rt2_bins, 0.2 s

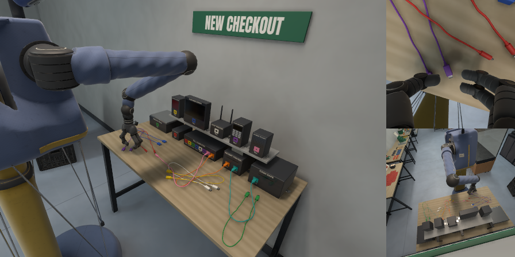R 475 15 40, 1 0 -100, 26 -97 0, 40, tips 0 -32 159, 15 31 160, -15 30 160. Base. Camera -145 -1050 787, 68 58 -45, 67 -74 6

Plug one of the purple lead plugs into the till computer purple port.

0 127 130 126 128 128 179 187 128 128 128 128 128 128 128 128 128 128 128 128
